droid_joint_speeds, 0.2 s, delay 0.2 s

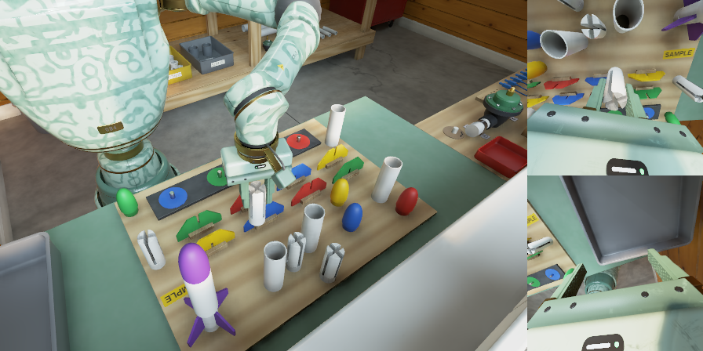R joints 115 51 -101 106 -114 108 -161, 478 -254 249, 0 0 -100, 0 -100 0, 110. L joints 97 39 -95 86 121 -102 69, 551 228 158, 0 0 -100, -17 -99 0, 33. Torso joints 306. Base. Camera 910 68 620, -63 30 -71, 43 90 1

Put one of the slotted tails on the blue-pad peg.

[0.00, 0.00, 0.00, 0.00, 0.00, 0.00, 0.00, 0.00, 0.07, -0.01, -0.07, 0.85, -0.06, 0.08, 0.46, 0.79, 0.000, 0.000, 0.000, 0.00]
